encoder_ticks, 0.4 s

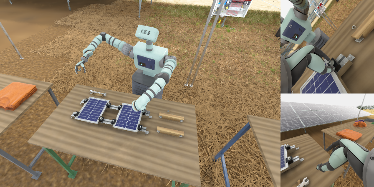R joints 121 119 -119 111 -112 32 -100, 517 -472 190, 49 50 -71, 71 -70 -1, 35, tips 13 7 105, 13 71 105, 5 36 62. L joints 105 34 -116 39 -88 141 -27, 551 202 81, -6 0 -100, 99 15 -5, 12, tips 13 -22 105, 13 -57 105, 5 -37 62. Torso joints 206. Base. Camera 1214 485 966, -64 -31 -70, -46 89 3
3419,3399,693,3315,770,2411,906,35,13,7,105,13,71,105,5,36,62,3245,2433,730,2496,1043,3655,1735,12,13,-22,105,13,-57,105,5,-37,62,206,0,0,2048

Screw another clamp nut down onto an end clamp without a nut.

3419,3399,692,3314,773,2410,904,35,13,7,105,13,72,105,5,37,62,3146,2657,981,2731,1277,3241,2507,12,13,-22,105,13,-56,105,5,-37,62,206,0,0,2048
